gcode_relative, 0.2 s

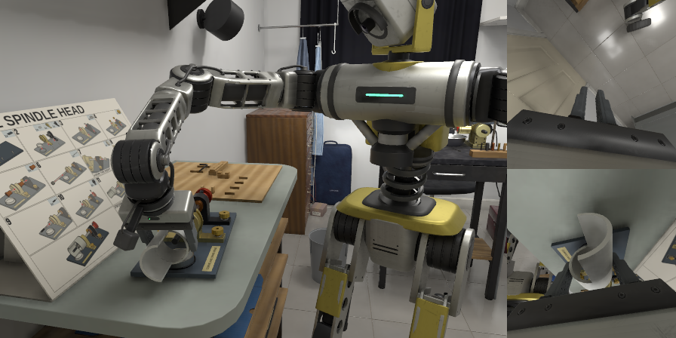R 474 -243 927, -43 -26 -87, 55 -84 -2, 67. L 353 320 1030, 15 0 -99, -87 48 -13, 17. Base. Camera 864 254 1229, -76 -60 -26, -61 79 -2

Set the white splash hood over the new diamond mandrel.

T1 G91 G1 X-22.3 Y-14.7 Z0.1 A0.0 B0.0 C0.0 S56.9
